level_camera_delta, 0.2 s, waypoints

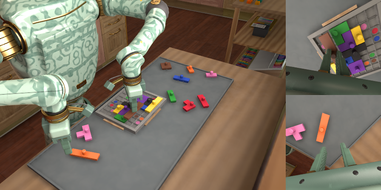R -245 575 493, 0 100 0, 28 0 -96, 34. L -55 616 706, 0 100 1, -26 -1 97, 12. Base. Camera 1491, -2 62 78, 100 3 0

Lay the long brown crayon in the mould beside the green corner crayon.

R500500500 L501501501500500500497 B500500500
